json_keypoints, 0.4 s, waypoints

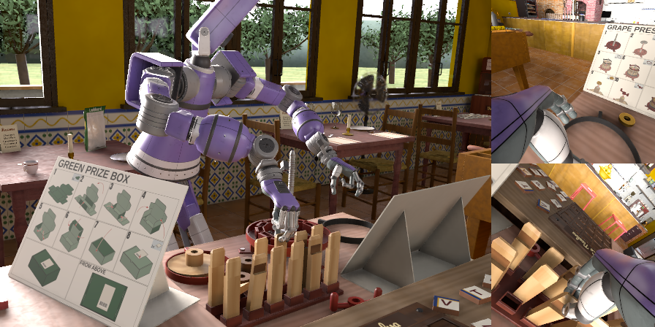R 597 -308 169, -5 -13 -99, 94 -33 0, 10, tips 16 34 125, 24 59 126, 7 59 126, -10 40 66. L 502 299 133, 29 -50 -82, -87 -50 0, 68, tips 15 -5 125, 24 -88 125, 6 -88 125, -10 -41 65. Base. Camera 1192 -1328 616, -56 80 -22, 82 58 3
{"right": {"points": [602.6, -292.2, 288.0, 582.8, -303.3, 169.3, 611.0, -313.1, 169.2], "thumb": [15.5, 33.8, 124.7], "index": [24.1, 58.8, 125.8], "middle": [6.5, 58.6, 125.8], "ring": [-10.1, 39.7, 65.8]}, "left": {"points": [467.8, 358.6, 231.3, 463.9, 276.5, 133.3, 540.4, 320.6, 133.2], "thumb": [14.7, -5.0, 124.6], "index": [24.0, -88.3, 125.5], "middle": [6.0, -88.3, 125.3], "ring": [-10.0, -40.7, 65.4]}, "base": [0.0, 0.0, 0.000]}

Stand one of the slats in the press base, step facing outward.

{"right": {"points": [602.9, -292.1, 283.3, 588.0, -304.8, 164.5, 606.9, -311.4, 164.5], "thumb": [16.7, 51.4, 118.7], "index": [22.4, 48.0, 122.7], "middle": [5.7, 48.8, 122.2], "ring": [-10.0, 40.2, 64.9]}, "left": {"points": [467.7, 358.6, 231.3, 463.8, 276.5, 133.4, 540.4, 320.6, 133.2], "thumb": [14.8, -4.6, 124.6], "index": [24.0, -88.4, 125.5], "middle": [6.0, -88.8, 125.3], "ring": [-10.0, -40.8, 65.1]}}
